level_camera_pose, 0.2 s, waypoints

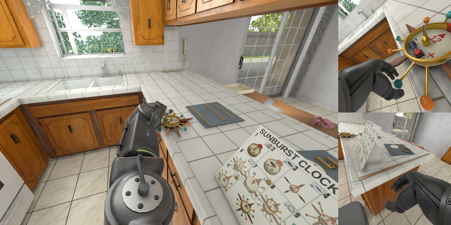R 406 410 -248, -44 87 23, 62 11 77, 31, tips 13 17 104, 19 61 105, 5 61 105, -8 34 55, -18 33 50. L -72 543 766, 14 99 -9, 53 -15 -84, 33, tips 12 -16 105, 20 -61 105, 5 -62 106, -9 -34 54, -18 -33 48. Base. Head 72 29. Camera 574, 0 48 88, 100 0 0
R602603188456587523562511577031t500500500i500500500m500500500r500500500l500500500 L482636442514599491553485416033t500500500i500500500m500500500r500500500l500500500 B500500500 E500500

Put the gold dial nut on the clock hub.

Rt500499500m500499500l500500499 L481633442514599491553485416033l500500501
